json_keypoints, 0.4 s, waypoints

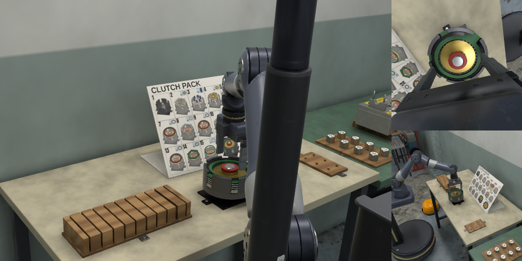R 566 -295 125, 0 0 -100, -100 8 0, 110. Base. Camera -461 567 749, 75 -54 -38, -56 -82 5
{"arm": {"points": [565.7, -294.8, 244.6, 630.6, -300.3, 124.7, 501.1, -289.6, 124.5]}, "base": [0.0, 0.0, 0.000]}

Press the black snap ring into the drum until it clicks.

{"arm": {"points": [563.8, -292.5, 239.2, 628.8, -297.9, 119.4, 499.3, -287.2, 119.1]}, "base": [-0.1, 0.1, 0.000]}
